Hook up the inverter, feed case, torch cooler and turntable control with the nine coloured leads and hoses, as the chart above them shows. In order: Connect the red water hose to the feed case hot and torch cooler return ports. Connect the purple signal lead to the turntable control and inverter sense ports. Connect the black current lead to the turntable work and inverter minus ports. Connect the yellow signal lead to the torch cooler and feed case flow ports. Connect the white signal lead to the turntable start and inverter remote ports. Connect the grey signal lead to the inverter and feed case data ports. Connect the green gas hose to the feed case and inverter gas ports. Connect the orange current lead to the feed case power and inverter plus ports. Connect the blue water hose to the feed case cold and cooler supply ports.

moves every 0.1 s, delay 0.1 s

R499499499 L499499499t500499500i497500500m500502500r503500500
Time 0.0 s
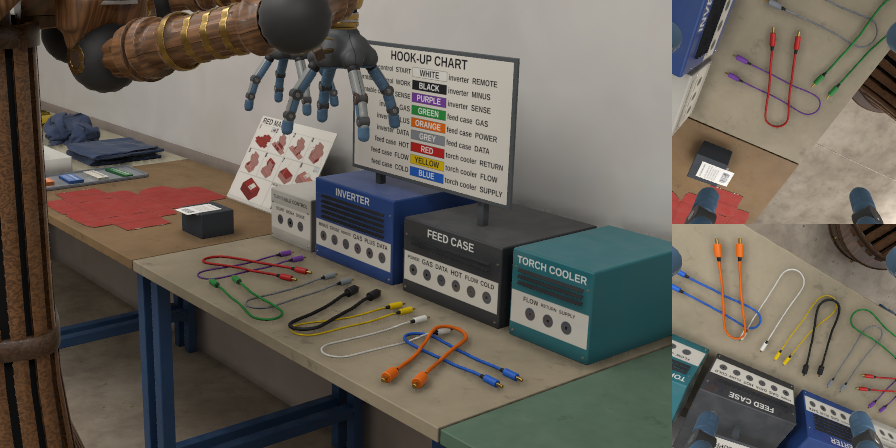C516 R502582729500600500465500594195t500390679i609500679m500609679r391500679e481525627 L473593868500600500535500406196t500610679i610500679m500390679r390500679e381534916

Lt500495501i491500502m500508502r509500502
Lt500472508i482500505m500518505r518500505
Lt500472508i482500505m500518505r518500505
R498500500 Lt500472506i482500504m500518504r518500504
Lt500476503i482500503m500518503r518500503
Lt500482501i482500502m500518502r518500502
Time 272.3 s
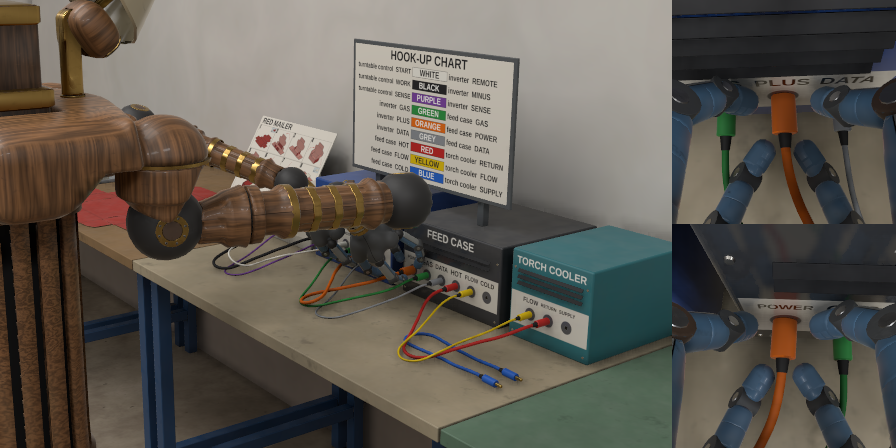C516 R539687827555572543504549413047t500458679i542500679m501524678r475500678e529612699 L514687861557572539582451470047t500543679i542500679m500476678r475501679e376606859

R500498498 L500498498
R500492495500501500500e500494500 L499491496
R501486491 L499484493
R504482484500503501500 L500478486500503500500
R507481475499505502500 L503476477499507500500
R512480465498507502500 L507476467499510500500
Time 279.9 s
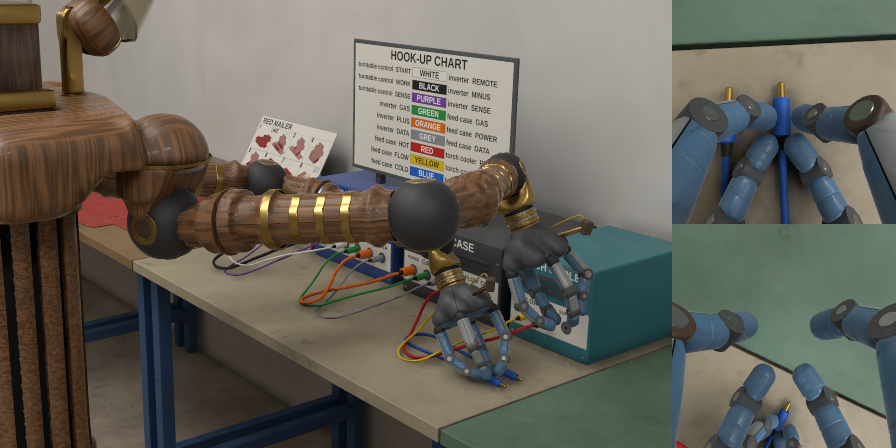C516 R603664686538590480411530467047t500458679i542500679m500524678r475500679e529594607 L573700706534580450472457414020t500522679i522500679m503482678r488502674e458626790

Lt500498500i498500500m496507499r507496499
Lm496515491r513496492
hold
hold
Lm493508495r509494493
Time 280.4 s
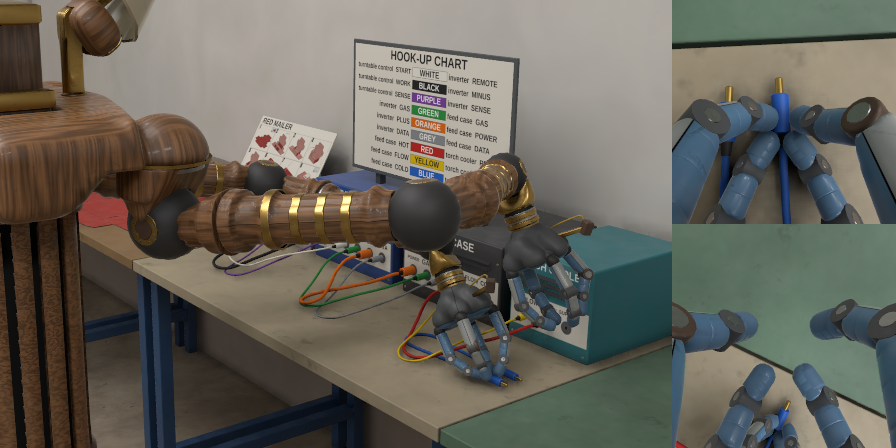C516 R603664686538590480411530467047t500458679i542500679m500524678r475500679e529594607 L573701706534580450472457414013t500520679i521500680m506487675r491504673e458626790

Li498499499m492507496
Li497499498
hold
Li496499497m493507496r510494493
hold
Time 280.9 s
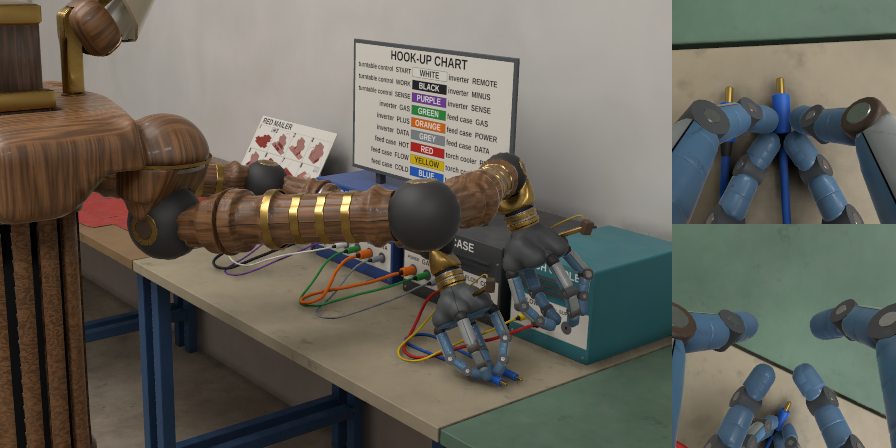C516 R603664686538590480411530467047t500458679i542500679m500524678r475500679e529594607 L573700706534580450472457414014t500520679i519499678m505487676r490504673e458626790

hold
L497491501
R498499501 L495481501
R494499506500502500500 L491472499500498500500
R490500512500504500500 L485468497499496499500
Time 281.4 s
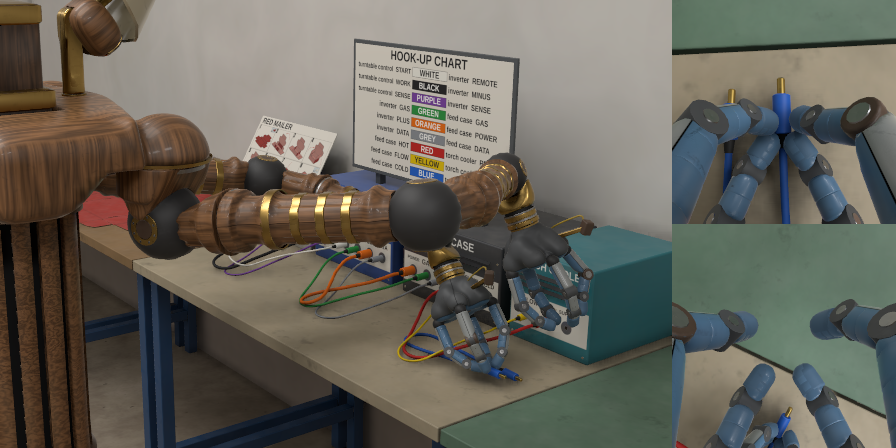C516 R602664687538590479410530468047t500458679i542500679m500524678r475500679e529594608 L571694705534580450473457414014t500520679i518499677m505487676r490504673e458622793

R486502518500506500500 L475465492498493498500
R482504523500508500500 L466467486497490498500
R477506530500510500500 L463476482497489498500e491463517
R474508534500512500500 L466486483497490498500e493468510
R474511537500512500500 L478493489497494499500e497482503
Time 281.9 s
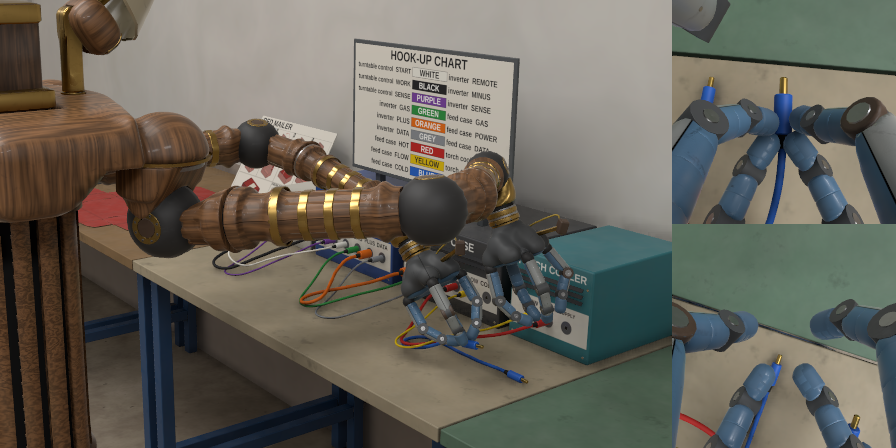C516 R592667701534590474406531484047t500458679i542500679m500524678r475500679e534596621 L556679698547575454486454412014t500520679i518499677m505486676r490503673e452602804

R474515537499512500500 Le499498501
R475517535499512500500e508503541
R476521532500511500500e506499541 L499500501
R481524524500508500500e504507530
R488524514500504500500e503514519
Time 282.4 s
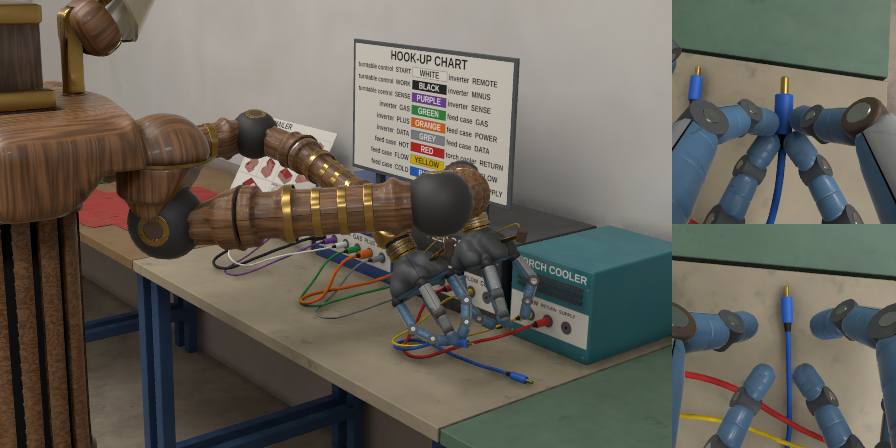C516 R580678718528590467405531503047t500458679i542500679m500524678r475500679e538598641 L554679698547575453488453413014t500520679i518499677m505486676r490503673e452601805

R494516506
hold
R498499500501500500500
hold
hold
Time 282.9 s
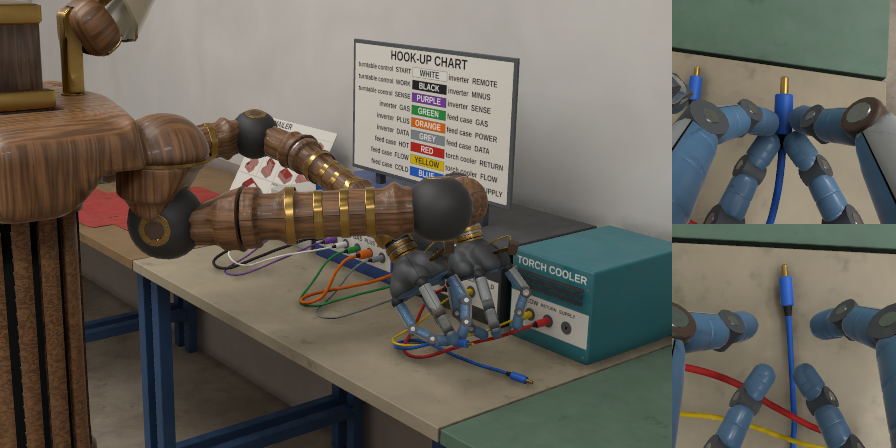C516 R578683720527590467405531504047t500458679i542500679m500524678r475500679e538601642 L554679697547575453488453413014t500520679i518499677m505486676r490503673e452601805

R499499500
Re500496505
Re499484508
Re498476510
Re497474511
Re496474511
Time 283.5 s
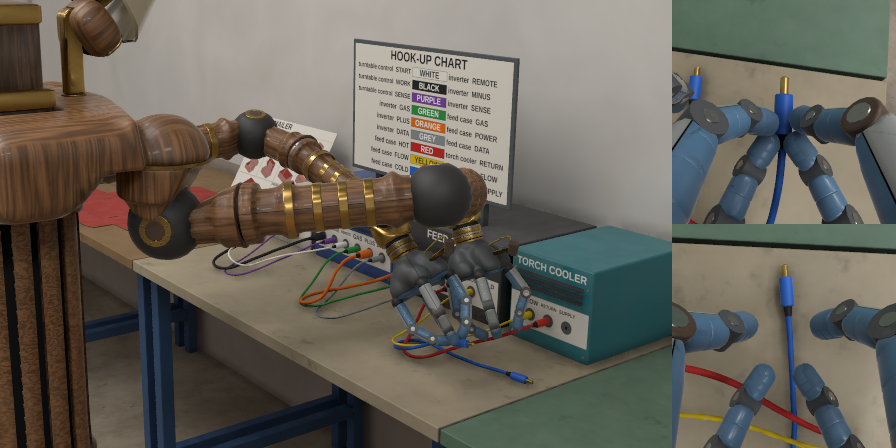C516 R579683720528590467405531504047t500458679i542500679m500524678r475500679e537591645 L554679698547575453488453413014t500520679i518499677m505486676r490503673e452601805

Re496476512
Re496478513
Re495479514
Re494479515
Re493479515
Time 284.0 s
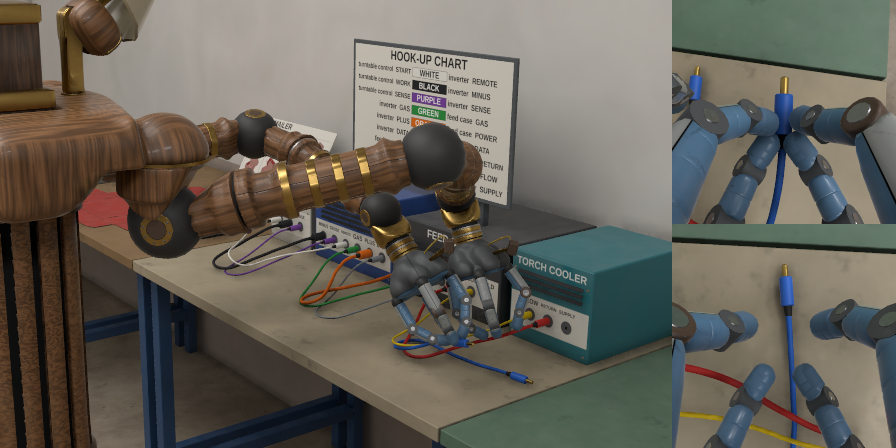C516 R579683720528590467405531504047t500458679i542500679m500524678r475500679e534577651 L554679697547575453488453413014t500520679i518499677m505486676r490503673e452601805

Re493480516
R501500497500499500500e496488510
R507506489499495499500e501502497
R513514480498490499500
R517521474498488499500
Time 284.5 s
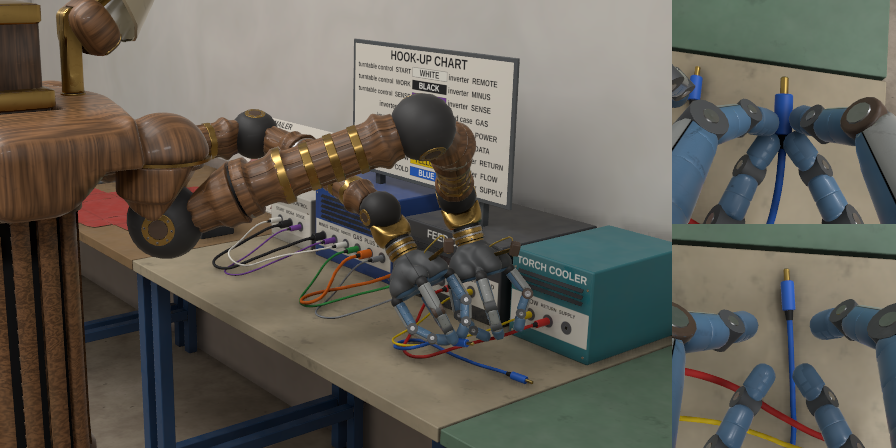C516 R581685717530590467405531499047t500458679i542500679m500524678r475500679e532571651 L554679698547575453488453413014t500520679i518499677m505486676r490503673e452601805

R517524475499488498500
R509525486
R501524495500497499500
R498520501
R499514501
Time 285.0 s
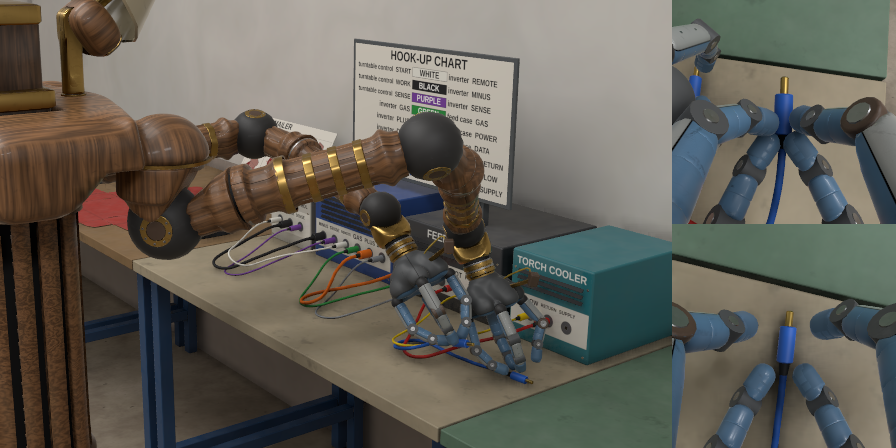C516 R587698708536589470407532485047t500458679i542500679m500524678r475500679e534578647 L554679698547575453488453413014t500520679i518499677m505486676r490503673e452601805

R499507500
R499505498m495505503r493503504
Rm492508504r490505505
R500504498m489509504r488507505
Rt500511502i493500502m493492500r508505500
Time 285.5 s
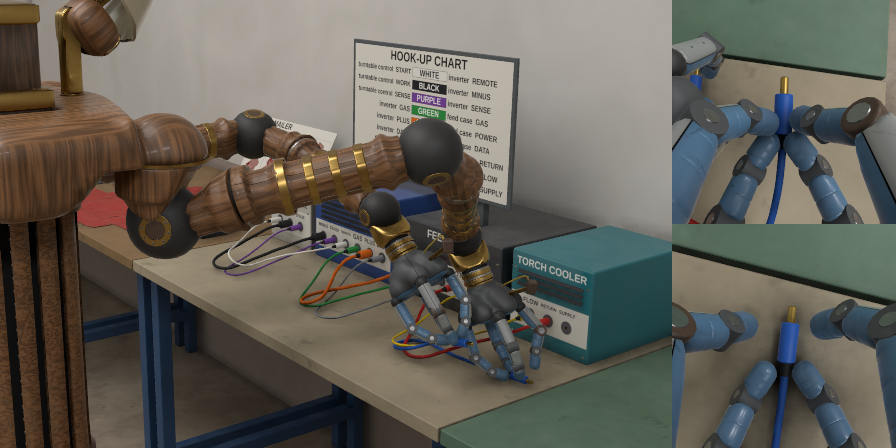C516 R587700709536589470407533485044t500458679i542500679m502521677r479498677e535579647 L554679698547575453488453413014t500520679i518499677m505486676r490503673e452601805

Rm495489497r511503497
Rt500513500i493500501m498491497
Rt500510499i491500500m497499500r502503500
Ri490500498m496502501r498505501
Rt500503499i490500498m495503502r497505502
